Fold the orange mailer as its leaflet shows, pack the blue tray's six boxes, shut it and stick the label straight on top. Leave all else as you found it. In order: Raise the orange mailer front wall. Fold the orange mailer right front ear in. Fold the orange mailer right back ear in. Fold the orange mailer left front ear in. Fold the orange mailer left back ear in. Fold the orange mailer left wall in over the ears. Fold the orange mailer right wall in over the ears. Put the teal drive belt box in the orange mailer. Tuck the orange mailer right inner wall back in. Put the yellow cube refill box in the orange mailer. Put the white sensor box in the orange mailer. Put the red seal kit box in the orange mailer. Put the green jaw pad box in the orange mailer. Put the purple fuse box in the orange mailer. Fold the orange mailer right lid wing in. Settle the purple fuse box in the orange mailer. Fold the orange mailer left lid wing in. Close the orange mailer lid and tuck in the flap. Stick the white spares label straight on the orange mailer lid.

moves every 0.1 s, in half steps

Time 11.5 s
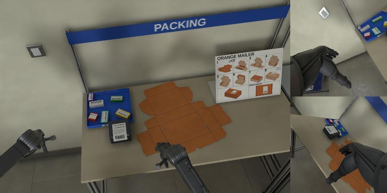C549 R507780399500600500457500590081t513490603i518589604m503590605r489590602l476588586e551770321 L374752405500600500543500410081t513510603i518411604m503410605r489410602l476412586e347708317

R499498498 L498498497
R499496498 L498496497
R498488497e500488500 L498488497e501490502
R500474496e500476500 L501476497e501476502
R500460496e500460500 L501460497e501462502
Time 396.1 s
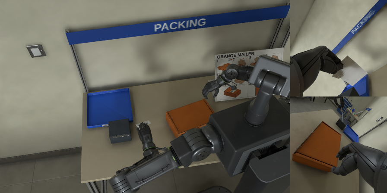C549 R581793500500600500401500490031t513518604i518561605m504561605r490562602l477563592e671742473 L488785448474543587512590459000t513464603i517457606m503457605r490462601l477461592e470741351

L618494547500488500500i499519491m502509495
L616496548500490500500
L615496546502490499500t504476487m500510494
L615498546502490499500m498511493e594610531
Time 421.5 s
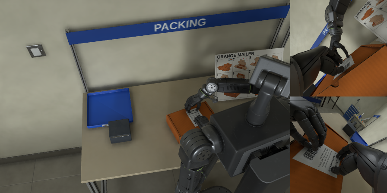C549 R556807487500600500403500476030t513518605i518561605m503560605r490562602l477563592e648753475 L564807467474570566526571435007t513470604i517450605m504450605r489449602l477448591e534787363

R524434505500514507500t498497499i500503500m500506501r500502500l500502500 L490466499497504499500t499528502i500499501m500499500r500499500l500498500
R549416504499518510500t500497500i500503500m500504500r500503500l500503500 L482450497497506499500t499526501
R573426502499518510500t501497500i500503500m500501499r500503500e594462491 L473446493497506499500t498519499i500497500m500496500r500497500l500496500
R592446499500518512500t501496500i500504500m500501499r500504500l500504500e607462477 L463450489497506499500t499500499m500497500r500497500
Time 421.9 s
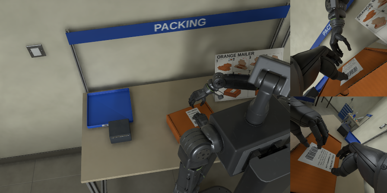C549 R563796488495600500401495485038t512515604i518564605m503566606r490564602l477566592e659748475 L561800467476572566525570433035t512495606i517448606m504448605r489448602l477446591e531787361

R602462501498520513500t501497500i500503500 L453458488497504499500t500502500i500497500m500496500r500495500l500496500
R608472502497520511500t501496500i500504500m500504500r500504500l500505500 L445470486497504499500t501490501i500505498m500501499
R610478503497520511500i500502500m500502500l500502500 L441478486498504501500t501499499i500494500m500495500r500495500l500495500
R609478501497518511500t500495500i500505500m500505500r500505500l500504500 L437486483498506501500t501496499
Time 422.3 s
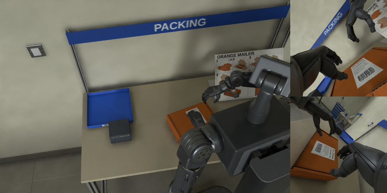C549 R581790488487599501401487497045t513510604i518568605m503568605r489569602l477571592e679741467 L552794465479573565523568430031t512490606i518448604m504445605r489443602l477441591e523785358

R604478500499518510500 L437488483497506499500t500497499i500490501m500493500r500495500l500495500
R572484500 L436488482497506499500t500493499i500497500m500497500
R537492499499506503500 L436488482t500496500i500495500m500495500r500495500l500495500
Rl499501499 L436490482499504498500t500498500r500497500
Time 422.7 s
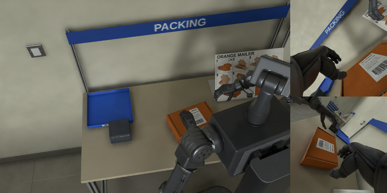C549 R595787489482598502402482505052t512507604i518572605m503572605r489572602l477574592e692733459 L541792462481574564520567428034t513486604i518439605m504439605r489437602l477436591e512781354

R499500498 L435490484497504499500t500501500i500496500m500496500r500497500
Rl499502499 L437488483497506499500t500503500i500496500m500496500r500497500l500497500
L438488481497506499500t500502500i500498500m500498500r500498500l500498500
L440488480t500504500i500496500m500496500r500496500l500496500
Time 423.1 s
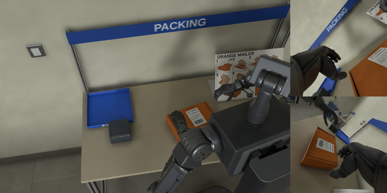C549 R595787489482598501402482505053t512507604i518572605m503572605r489572602l477573592e692733459 L530790460484576564518566427041t513488605i518434605m503434605r489434602l477432591e500774351

L439488482497504499500t500502500i500498500m500498500r500498500l500498500
L439488482497504499500t500505500i500495500m500495500r500495500l500497501
L442490483497506499500
L460492486l500498500
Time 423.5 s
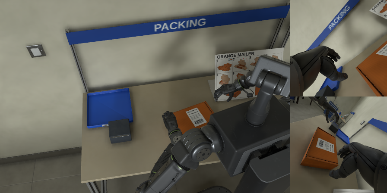C549 R595787489483598501402482505053t512507604i518572605m503572605r489572602l477573592e692733459 L519788457487577563516564425050t513492605i518429605m503429605r489429602l477428592e489764347

L480494493l500498500
hold
hold
hold
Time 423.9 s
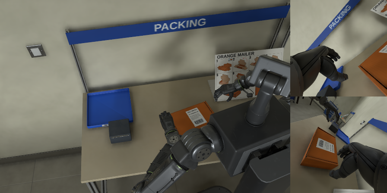C549 R595787489483598501402483505053t512507604i518572605m503572605r489572602l477573592e692733459 L517787456487577563516564425052t513493605i518428605m503428605r489428602l477426592e486762347

hold
hold
hold
hold
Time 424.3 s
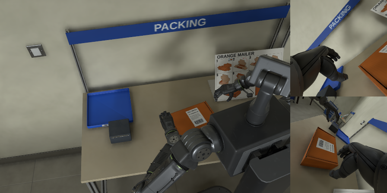C549 R595787489483598501402483505053t512507604i518572605m503572605r489572602l477573592e692733459 L517787456487577563516564425052t513493605i518428605m503428605r489428602l477426592e486762347

hold
hold
hold
hold
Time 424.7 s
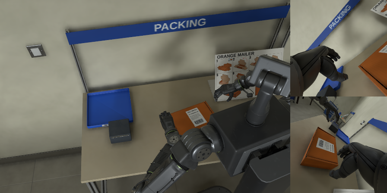C549 R595787489483598501402483505053t512507604i518572605m503572605r489572602l477573592e692733459 L517787456487577563516564425052t513493605i518428605m503428605r489428602l477426592e486762347

done
